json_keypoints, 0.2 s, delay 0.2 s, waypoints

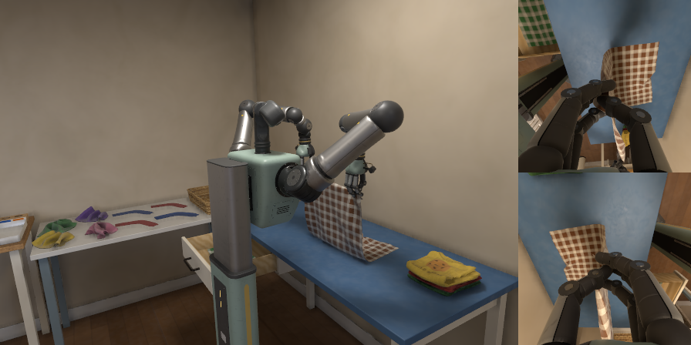R 401 -177 1163, 2 3 -100, -100 1 -2, 0, tips 0 2 141, 23 -4 141, 0 16 149, -23 -3 142. L 398 149 1197, 2 -3 -100, 97 -24 3, 0, tips 0 -2 140, 23 6 141, 0 -14 149, -23 4 143. Base. Camera -656 -1152 1559, 50 84 -21, 85 -52 -5
{"right": {"points": [398.1, -180.6, 1282.9, 410.9, -176.8, 1163.3, 390.9, -176.7, 1162.8], "thumb": [0.0, 1.6, 140.9], "index": [23.0, -3.6, 141.4], "middle": [0.0, 15.6, 148.8], "ring": [-23.0, -2.6, 142.4]}, "left": {"points": [395.5, 152.6, 1316.9, 407.7, 146.3, 1197.3, 388.3, 151.1, 1196.7], "thumb": [0.0, -2.1, 140.0], "index": [23.0, 5.9, 141.1], "middle": [0.0, -13.6, 148.9], "ring": [-23.0, 4.2, 142.6]}, "base": [0.0, 0.0, 0.000]}

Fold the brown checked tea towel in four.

{"right": {"points": [376.4, -179.7, 1244.1, 376.6, -175.9, 1123.7, 356.6, -176.0, 1125.4], "thumb": [0.0, 14.7, 132.6], "index": [23.0, -3.2, 141.0], "middle": [0.0, -5.8, 140.4], "ring": [-23.0, -4.0, 141.8]}, "left": {"points": [374.4, 153.3, 1278.6, 373.0, 146.6, 1158.4, 353.7, 151.5, 1160.0], "thumb": [0.0, -13.2, 132.9], "index": [23.0, 5.6, 141.1], "middle": [0.0, 8.3, 139.9], "ring": [-23.0, 6.9, 141.1]}, "base": [0.3, 0.3, 0.000]}
